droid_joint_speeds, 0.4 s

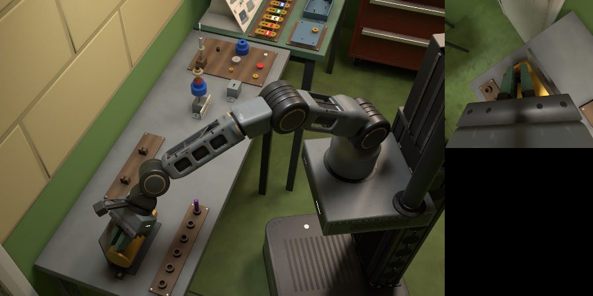R joints -18 50 62 29 30 139, 720 259 108, 54 43 -73, 62 -78 0, 11. Torso joints 498. Base. Camera 524 850 1128, -6 -64 -76, -99 11 -1

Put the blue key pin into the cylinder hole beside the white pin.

[0.00, 0.01, 0.01, 0.01, -0.01, -0.01, 0.73, 0.000, 0.000, 0.000, 0.000]
